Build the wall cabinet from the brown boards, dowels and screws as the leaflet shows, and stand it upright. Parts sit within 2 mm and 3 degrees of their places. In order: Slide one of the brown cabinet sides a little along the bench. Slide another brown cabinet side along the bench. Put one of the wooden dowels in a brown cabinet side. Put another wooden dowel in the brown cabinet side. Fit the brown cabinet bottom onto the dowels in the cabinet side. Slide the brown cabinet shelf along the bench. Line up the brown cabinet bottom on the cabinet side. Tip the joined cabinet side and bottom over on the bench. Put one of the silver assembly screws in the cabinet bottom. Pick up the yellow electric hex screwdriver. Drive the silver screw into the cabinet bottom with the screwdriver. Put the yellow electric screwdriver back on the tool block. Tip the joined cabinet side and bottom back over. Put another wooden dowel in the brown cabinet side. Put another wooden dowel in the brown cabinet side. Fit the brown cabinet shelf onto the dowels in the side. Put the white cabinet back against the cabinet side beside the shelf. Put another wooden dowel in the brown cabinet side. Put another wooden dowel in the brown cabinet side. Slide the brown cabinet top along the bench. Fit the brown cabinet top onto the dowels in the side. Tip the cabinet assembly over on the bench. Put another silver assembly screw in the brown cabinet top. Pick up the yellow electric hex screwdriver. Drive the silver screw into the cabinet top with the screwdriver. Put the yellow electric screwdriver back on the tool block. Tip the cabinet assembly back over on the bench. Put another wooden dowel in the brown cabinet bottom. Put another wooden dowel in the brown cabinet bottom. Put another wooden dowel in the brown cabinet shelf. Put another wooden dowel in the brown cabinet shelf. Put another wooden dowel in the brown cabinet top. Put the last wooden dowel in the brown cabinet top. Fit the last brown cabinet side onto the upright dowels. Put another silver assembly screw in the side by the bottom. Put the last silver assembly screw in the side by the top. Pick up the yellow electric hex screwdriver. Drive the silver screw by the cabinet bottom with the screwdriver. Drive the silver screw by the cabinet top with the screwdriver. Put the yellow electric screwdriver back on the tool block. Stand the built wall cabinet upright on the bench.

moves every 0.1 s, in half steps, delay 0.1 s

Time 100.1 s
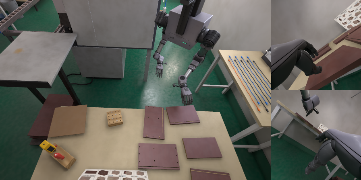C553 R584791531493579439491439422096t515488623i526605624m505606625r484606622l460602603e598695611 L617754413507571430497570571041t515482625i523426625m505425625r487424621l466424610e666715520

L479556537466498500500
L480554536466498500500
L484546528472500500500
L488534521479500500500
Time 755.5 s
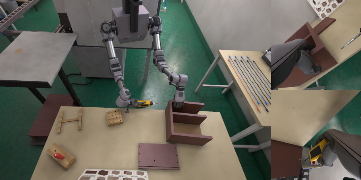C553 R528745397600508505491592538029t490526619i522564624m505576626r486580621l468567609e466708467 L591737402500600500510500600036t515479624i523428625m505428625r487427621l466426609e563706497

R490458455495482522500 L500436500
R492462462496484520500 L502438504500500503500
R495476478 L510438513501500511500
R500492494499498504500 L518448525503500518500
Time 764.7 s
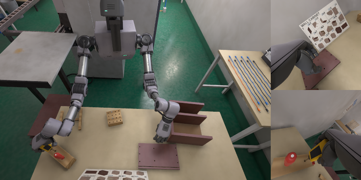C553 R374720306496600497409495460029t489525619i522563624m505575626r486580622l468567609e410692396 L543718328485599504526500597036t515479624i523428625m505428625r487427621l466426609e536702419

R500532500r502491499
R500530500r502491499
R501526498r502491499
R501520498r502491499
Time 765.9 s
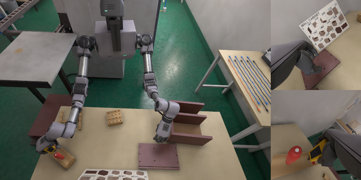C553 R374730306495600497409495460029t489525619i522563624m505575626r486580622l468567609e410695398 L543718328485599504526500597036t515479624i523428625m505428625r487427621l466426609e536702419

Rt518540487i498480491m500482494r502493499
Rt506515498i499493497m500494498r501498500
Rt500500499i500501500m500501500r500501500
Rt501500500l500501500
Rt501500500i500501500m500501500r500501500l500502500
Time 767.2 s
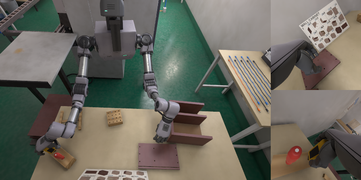C553 R374730306496600497409495460065t514508624i524585626m505591625r485596622l465582609e410695398 L543718328485599504526500597036t515479624i523428625m505428625r487427621l466426609e536702419

Rr500499500l499503500
Rt501501500m500498500r500498500
Rt501500500m500497500r500497500
Rt501500500m500497500r500497500l500501500
Rm500497500r500497500
Rr500497500
Rr500497500
Rr500497500
Rr500497500
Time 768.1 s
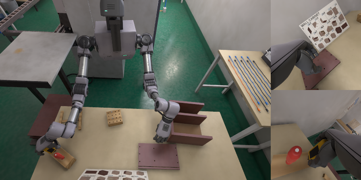C553 R374730306496600497409495460062t515508624i524585626m505586625r485589622l464586609e410695398 L543718328485599504526500597036t515479624i523428625m505428625r487427621l466426609e536702419

hold
Rr500497500
hold
R500496500
R500484500
R500466500
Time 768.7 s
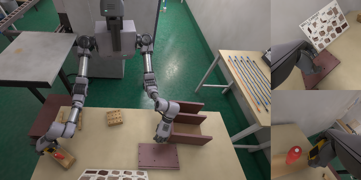C553 R374729306496600497409495460062t515508624i524585626m505586625r486586622l464586609e410694397 L543718328485599504526500597036t515479624i523428625m505428625r487427621l466426609e536702419

R498452499
R498444499
R501438498
R501440498
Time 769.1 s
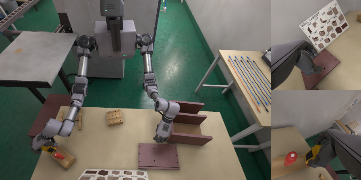C553 R374718306496600497409495460062t515508624i524585626m505586625r486586622l464586609e410691396 L543718328485599504526500597036t515479624i523428625m505428625r487427621l466426609e536702419

R500450500
R499464502
R500480500
hold
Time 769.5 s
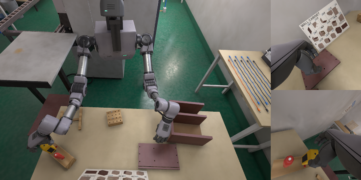C553 R374709306496600497409495460062t515508624i524585626m505586625r486586622l464586609e410688394 L543718328485599504526500597036t515479624i523428625m505428625r487427621l466426609e536702419

hold
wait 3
B500503501
B499510502
B497517504
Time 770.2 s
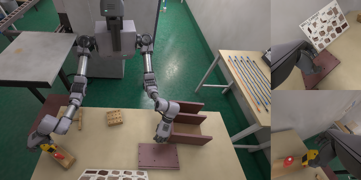C553 R374709305495600497409495460062t515508624i524585626m505586625r486586622l464586609e412688394 L543718328485599504526500597036t515479624i523428625m505428625r487427621l466426609e537702420

R506502502 B496524506
B495531508
B494538509
B493544510
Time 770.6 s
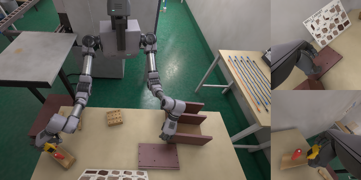C553 R389709307495600497409495458062t515508624i524585626m505586625r486586622l464586609e426688397 L557718333485599504524500597036t515479624i523428625m505428625r487427621l466426609e551702425

B492549511
B492553513
B491558514
B490562515
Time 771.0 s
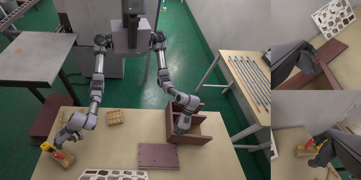C553 R416709311496600497411495455062t515508624i524585626m505586625r486586622l464586609e452688402 L584718343485599503521500598036t515479624i523428625m505428625r487427621l466426609e576702435

B489565515
B489569516
B489570517
B488572518
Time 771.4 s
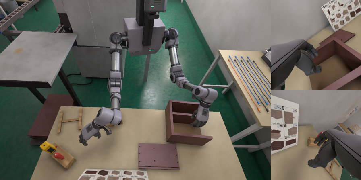C553 R453709318496600497413495451062t515508624i524585626m505586625r486586622l464586609e484688410 L618718357485599502516500599036t515479624i523428625m505428625r487427621l466426609e606702449

B488572517
B488572517
B488570517
B489569517
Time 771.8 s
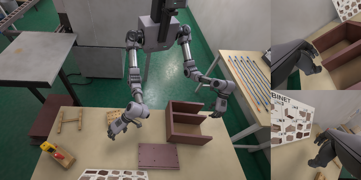C553 R492709327496600497416495446062t515508624i524585626m505586625r486586622l464586609e518688421 L655718375485599502511500599036t515479624i523428625m505428625r487427621l466426609e638702466

B489568516
B490565515
B490561515
B491557514
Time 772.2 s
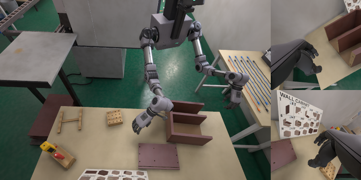C553 R527709337496600496419495442062t515508624i524585626m505586625r486586622l464586609e549688432 L688718393485599501506500600036t515479624i523428625m505428625r487427621l466426609e666702483

B492552512
B493547511
B493541510
B494536509
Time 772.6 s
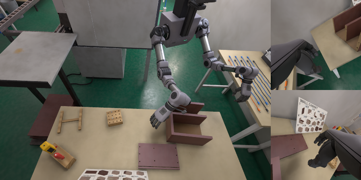C553 R554709346496600496421495439062t515508624i524585626m505586625r486586622l464586609e571688441 L713718408485599500502500600036t515479624i523428625m505428625r487427621l466426609e686702496

B495529507
B497521505
B498515503
B499508502
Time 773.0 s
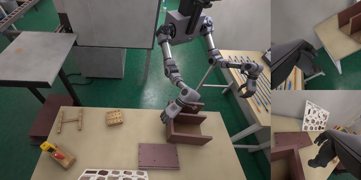C553 R568709351496600496422495438062t515508624i524585626m505586625r486586622l464586609e581688446 L725718416485599500500500600036t515479624i523428625m505428625r487427621l466426609e696702502

hold
hold
hold
hold
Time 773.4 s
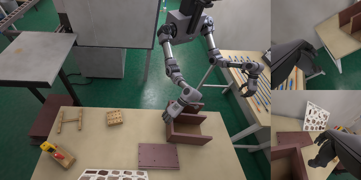C553 R569709351496600496422495438062t515508624i524585626m505586625r486586622l464586609e582688446 L726718416484599500500500600036t515479624i523428625m505428625r487427621l466426609e696702503

hold
R523506506503492505500t500503500i500498500m500497500r500497500l501496500
R547512513505484509500t500507500i499494500m500493500r501493500l501494500
R569520521510478513500t500505500i499491500m500495500r500495500l501495500
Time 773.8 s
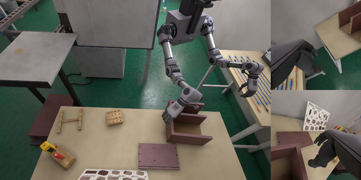C553 R572710352494600497425494434059t515510624i524584626m505584625r486584622l464583609e585689447 L726718416485599500500500600036t515479624i523428625m505428625r487427621l466426609e696702503

R579522524511474515500t500504500i500496500m500495500r500495500l501495500
R586524525511472517500t500504500i500496500m500495500r500495500l501496500
R586524525511472517500
R583524525511472517500t500501500m500499500
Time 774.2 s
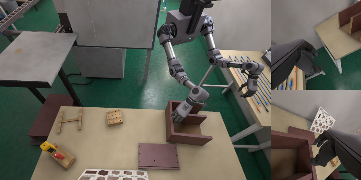C553 R589715357482598503440492421046t515516624i523577626m505577625r487577622l466577609e595692452 L726718417485599500500500600036t515479624i523428625m505428625r487427621l466426609e696702503

R583522525510472516500t501512498i499492498m500497499
R583522525511472515500t500501500i500499500m500499500
R583524525513472516500t500499500
R586524525511470517500
